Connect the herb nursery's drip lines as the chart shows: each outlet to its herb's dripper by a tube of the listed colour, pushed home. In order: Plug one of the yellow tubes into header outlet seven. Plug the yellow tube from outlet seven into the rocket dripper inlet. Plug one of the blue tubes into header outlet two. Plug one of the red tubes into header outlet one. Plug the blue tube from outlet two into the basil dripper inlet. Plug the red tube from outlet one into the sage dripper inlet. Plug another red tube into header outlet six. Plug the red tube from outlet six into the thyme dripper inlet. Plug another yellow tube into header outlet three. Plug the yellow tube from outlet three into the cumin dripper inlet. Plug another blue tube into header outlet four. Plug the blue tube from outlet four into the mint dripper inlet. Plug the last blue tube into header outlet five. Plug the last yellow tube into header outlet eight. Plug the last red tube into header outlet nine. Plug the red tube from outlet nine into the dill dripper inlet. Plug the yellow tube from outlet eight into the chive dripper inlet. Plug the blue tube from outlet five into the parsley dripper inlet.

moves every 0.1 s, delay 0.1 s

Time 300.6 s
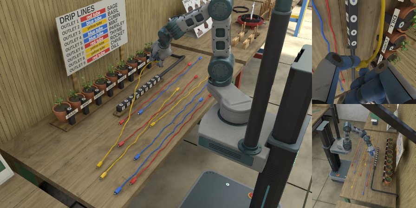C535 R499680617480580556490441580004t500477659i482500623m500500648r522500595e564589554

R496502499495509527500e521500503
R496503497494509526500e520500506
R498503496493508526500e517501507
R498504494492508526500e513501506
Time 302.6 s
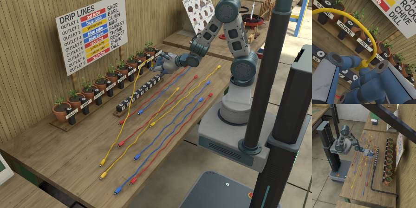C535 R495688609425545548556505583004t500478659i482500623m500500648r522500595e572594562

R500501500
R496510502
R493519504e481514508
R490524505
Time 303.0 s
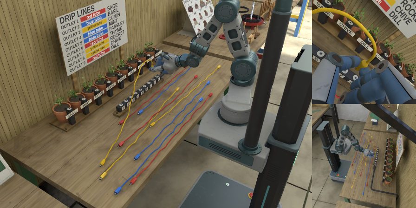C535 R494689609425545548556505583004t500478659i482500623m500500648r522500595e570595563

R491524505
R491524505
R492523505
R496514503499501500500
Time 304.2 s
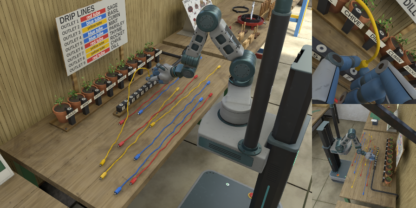C535 R489705611425545548556507582004t500478659i482500623m500501648r522500595e554607568

R499505502
R498505502
R499504502
R500503501
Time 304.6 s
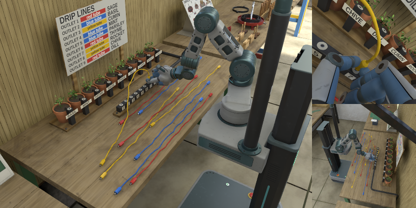C535 R489707612425545548556507582004t500478659i482500623m500501648r522500595e552609569

R500503500
Re509506496
R500502500
Re509504496
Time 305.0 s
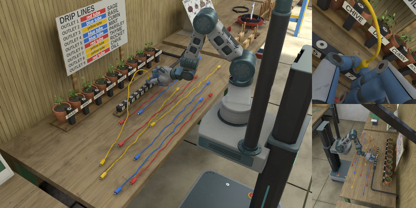C535 R489708612425545548556507582004t500478659i482500623m500501648r522500595e552610569

Re508503496
hold
hold
hold
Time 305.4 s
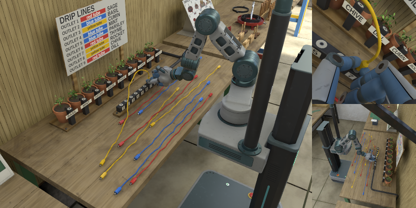C535 R489709612425545548557507582004t500479658i482500623m500502649r522500595e553610569

hold
R500504499
R500507499
R500509499
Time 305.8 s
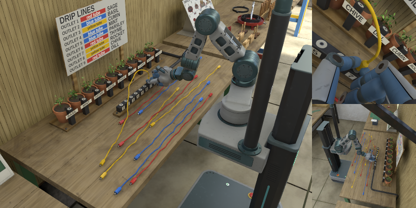C535 R489709612425545548556507582004t500479658i482500623m500502649r522500595e553611569

R500511499
R500510500
hold
R500501500
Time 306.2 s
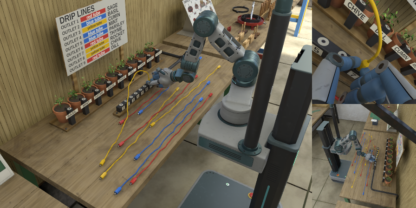C535 R489711612424544548556507582004t500479658i482500623m500502649r522500595e552613569

R500497500
R500496500
hold
hold
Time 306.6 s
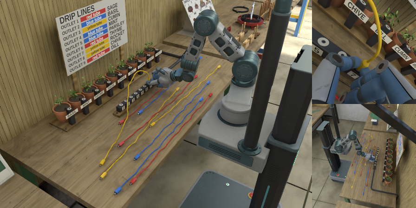C535 R489710612425546548556507582004t500480658i482500623m500502650r522500595e552612569

hold
R500501500501500501500
R500504499502500502500
R501505499501500502500
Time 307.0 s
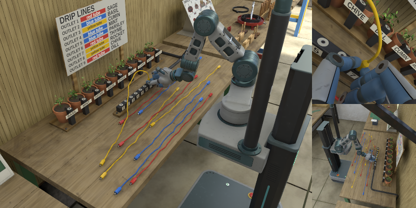C535 R489710612425545548556506582004t500480658i482500623m500502650r522500595e552612569

R501505499500500502500
R500505500498501500500
R500504501496500497500
R499504501496500494500
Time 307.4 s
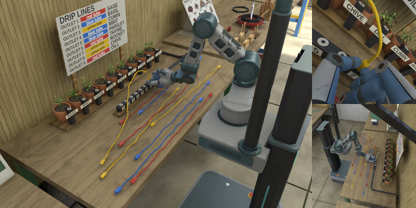C535 R489711612423542549557508582004t500480658i482500623m500502650r522500595e551614568

R499504500499500494500
R499505499502500496500
R499506499504500499500
R500507499502500501500
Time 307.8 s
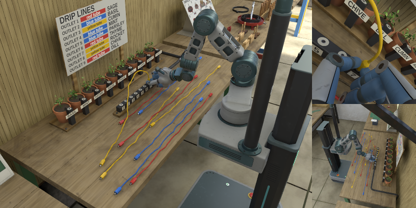C535 R489711612426547548557505582004t500480658i482500623m500502649r522500595e551611569

R500508500498500501500
R500508500
hold
R500504500
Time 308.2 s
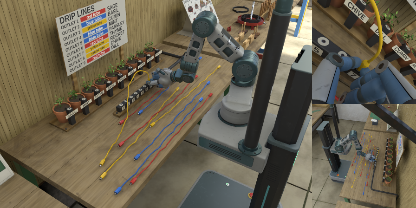C535 R489711612424544548556506582004t500480658i482500623m500502649r522500595e550613569

R500500500
R500499500
hold
hold
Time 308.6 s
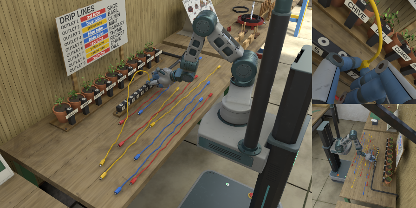C535 R489711612425545548557506582004t500480658i482500623m500503650r522500595e551612569

Rt500490500m500501500
Rt500493498m500501500
Rt500493498m500500501
Rt500491498m500500501
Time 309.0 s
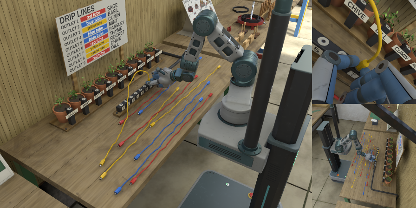C535 R489711612425546548557506582010t500474656i482500623m500503649r522500595e551612569

Rt500487501m500499500
Rt500487502
Rt500492502
hold
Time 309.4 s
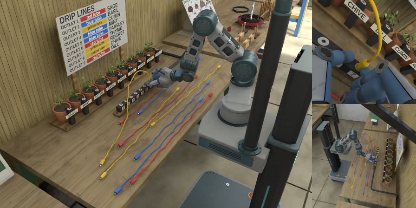C535 R489711612425546548557506582023t500461657i482500623m500503650r522500595e551612569

hold
hold
R505498496
R512496491
R521492486
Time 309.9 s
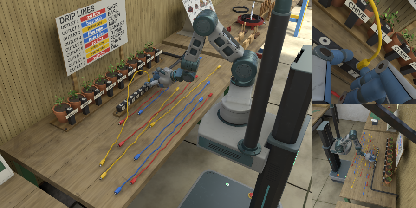C535 R490710611425546548556506582025t500459657i482500623m500503650r522500595e551611568

R526487484e529488481
R527475482e545479478
R523465481500499500500e554471480
R504461480499494498500e555468486
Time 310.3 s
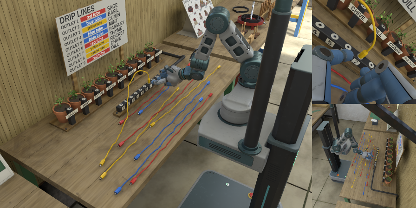C535 R501702604425545548557506582025t500459658i482500623m500502650r522500595e563606561

R484461479498488495500e549472493
R469464479498484494500
R462466477498482494500
R458471475497480494500
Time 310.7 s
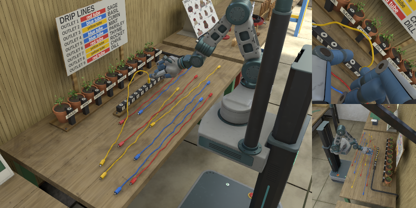C535 R494687595421551535543504590025t500459658i482500623m500502650r522500595e582595557

R457476472497479493500
R458482469497479493500
R458487466497479493500
R460491464497478493500
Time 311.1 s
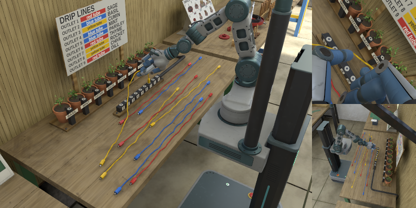C535 R476678582420560510516505599025t500459658i482500623m500502650r522500595e582592558

R462494462498478493500
R464497460498478493500
R466498457497479493500
R469499456497479493500
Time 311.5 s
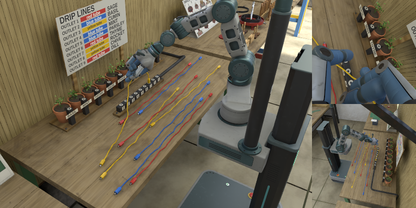C535 R461676564429568483484508598025t500459658i482500623m500502650r522500595e569594562

R472499454497478493500
R474500452497478493500e457514503
R476501451497479493500e455518501
R479502450498479493500
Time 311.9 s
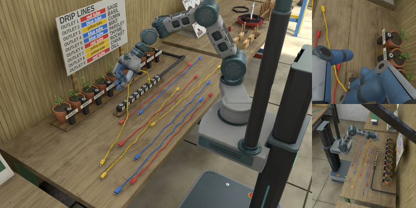C535 R450676544445574460456515589025t500459658i482500623m500502650r522500595e551599564

R481503449498479493500
R483506448497479493500
R485509448497479492500
R488514449497479493500
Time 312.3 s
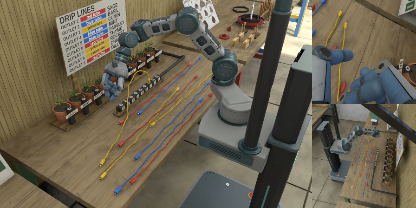C535 R443678522468577444433524571025t500459658i482500623m500502650r522500595e531606562

R490520450497480493500
R494528454497482494500
R495534457498483494500
R497537460498484495500
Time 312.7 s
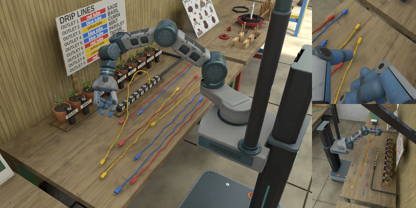C535 R440687502493577436419533549025t500459658i482500623m500502650r522500595e508617554

R497539462498485495500
R498541469498488496500e468539479
R499541478499492497500
R500535489500496498500
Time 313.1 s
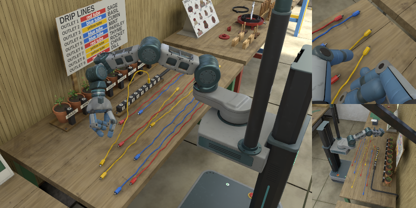C535 R440704487512575435414540531025t500459658i482500623m500502650r522500595e491632544

R500526496
R499514500
hold
hold
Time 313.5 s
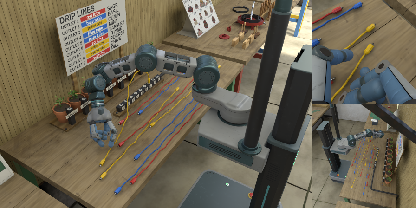C535 R440713485514575435413541529025t500459658i482500623m500502650r522500595e487640542

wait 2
Rm500491494
hold
Rm500492494
hold
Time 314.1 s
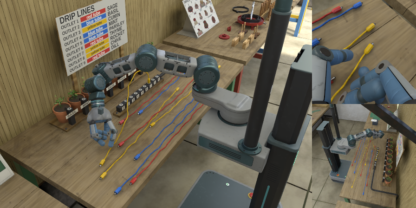C535 R440713485514575435413541529019t500459658i482500623m500497646r522500595e487640542

hold
Ri494500490
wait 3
R496506486
R492513473499499501500
R491516466
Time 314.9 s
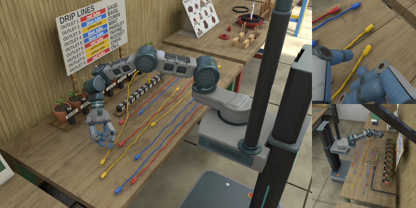C535 R439715482514575435413541529017t500459658i482500623m500495645r522500595e486641541

R491516471
R494518482
R497520491
R499513498500500500500e498511498
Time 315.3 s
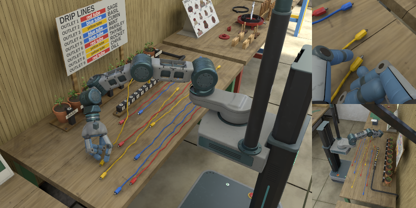C535 R436723471514575435413541528017t500459658i482500623m500495645r522500595e482647532

Re500506500
Rm500497498
Ri494500490m500495497
Rm500494496
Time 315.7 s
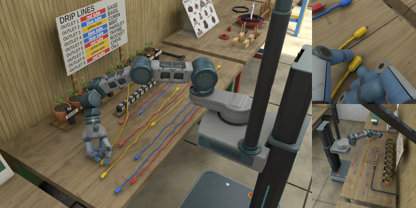C535 R436725471514575435413541528017t500459658i482500623m500495644r522500595e482649531

Rm500492494
Rm500491493
Rt500507503m500496497
Ri494500490m500498498
Rt500509502m500499499
Rt500513499m500498498
Rt500515498m500496496
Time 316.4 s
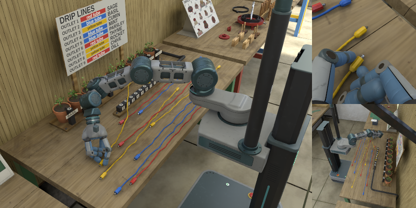C535 R436725471514575435413541528010t500466660i482500623m500495645r522500594e482649532

Rt500515497m500495495
Rt500517495m500493493
Rt500520492m500491492
Rt500522491
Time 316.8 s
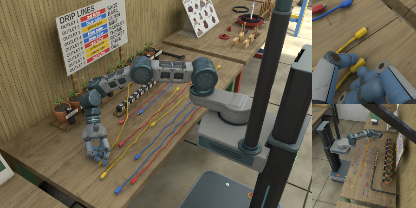C535 R436724471515574435413541527005t500471661i482500623m500495644r522500594e482649531

hold
Rt500522491m500491493
Rt500522490m500491493
hold
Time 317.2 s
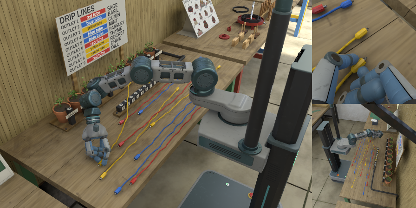C535 R436724471515574435413541527005t500473661i482500623m500496645r522500594e481649531

R499501501m500491494
R499492501m500491494
R499480501
R500466500
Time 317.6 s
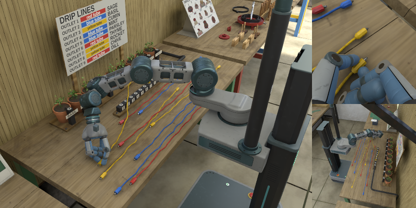C535 R436723471514574435413541528004t500475660i482500623m500498646r522500594e482648532

R500462500
R500474500
hold
hold
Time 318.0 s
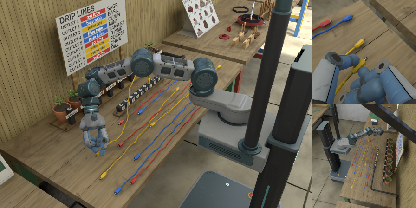C535 R436710471514575435413540528004t500475660i482500623m500498646r522500594e483640532

hold
hold
R500492499504503505500
R501483500509507510500
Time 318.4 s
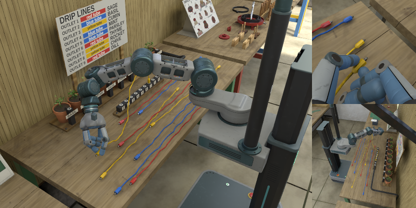C535 R436710471514575435413541528004t500475660i482500623m500498646r522500594e483640532

R504472505514510515500e551447501
R505468511517510517500
R507468526516504514500
R508470543512498508500
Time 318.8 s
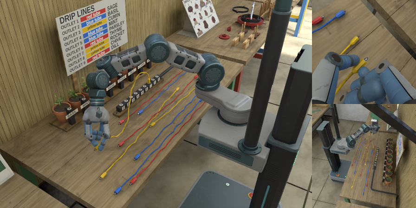C535 R436701473492585449412518543004t500475660i482500623m500498646r522500594e500622532

R507473552510495504500
R507474551510493502500
R508474550510492502500
R508476552510492502500
